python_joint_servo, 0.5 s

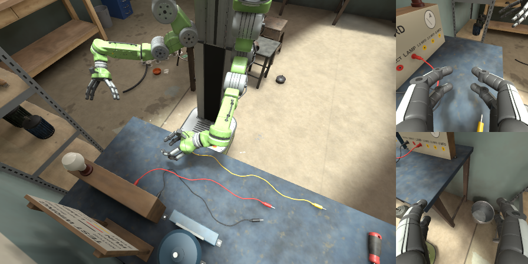R joints 55 -36 92 47 87 -111 53, 470 -415 900, 71 34 -62, 42 -91 0, 126, tips 18 -74 147, 18 74 147, -18 74 147, -18 -74 147. L joints 9 -14 76 39 91 -105 48, 579 64 905, 29 -81 -52, -94 -33 -1, 34, tips 18 25 146, 18 -25 146, -18 -26 146, -18 26 147. Torso joints 635. Base. Camera 844 367 1594, -48 -27 -84, -44 89 -3
right.servo_j([0.963, -0.621, 1.601, 0.826, 1.515, -1.934, 0.918])
right.gripper.move(0.126)
right.move_thumb(0.018, -0.074, 0.147)
right.move_index(0.018, 0.074, 0.147)
right.move_middle(-0.018, 0.074, 0.147)
right.move_ring(-0.018, -0.074, 0.147)
left.servo_j([0.161, -0.251, 1.334, 0.684, 1.583, -1.835, 0.829])
left.gripper.move(0.034)
left.move_thumb(0.018, 0.025, 0.146)
left.move_index(0.018, -0.025, 0.146)
left.move_middle(-0.018, -0.026, 0.146)
left.move_ring(-0.018, 0.026, 0.147)
torso.move(0.635)
base.move(0.000, 0.000, 0.000)

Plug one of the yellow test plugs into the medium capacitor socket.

left.servo_j([0.325, -0.133, 1.324, 0.453, 1.904, -2.369, 0.790])
left.move_middle(-0.018, -0.026, 0.147)
